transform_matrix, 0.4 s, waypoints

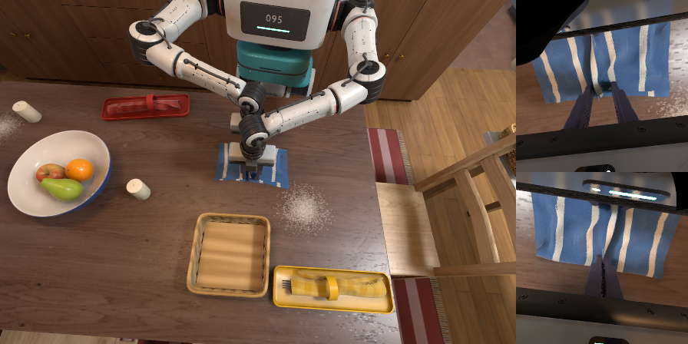R 421 -9 14, 0 0 -100, 13 -99 0, 3. L 526 7 16, 0 -3 -100, -13 99 -3, 35. Base. Camera 854 82 754, -42 -7 -90, -19 98 2
right matrix: 0.992 0.128 0.000 0.421 0.128 -0.992 0.002 -0.009 0.000 -0.002 -1.000 0.014; gripper: 0.003
left matrix: -0.991 -0.134 0.004 0.526 -0.135 0.990 -0.029 0.007 0.000 -0.030 -1.000 0.016; gripper: 0.035
base: 0.000 0.000 0.000

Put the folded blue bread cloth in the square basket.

right matrix: 0.992 0.129 -0.003 0.420 0.129 -0.992 0.000 -0.009 -0.003 -0.001 -1.000 0.012; gripper: 0.006
left matrix: -0.991 -0.135 0.011 0.525 -0.135 0.990 -0.052 0.017 -0.004 -0.053 -0.999 0.017
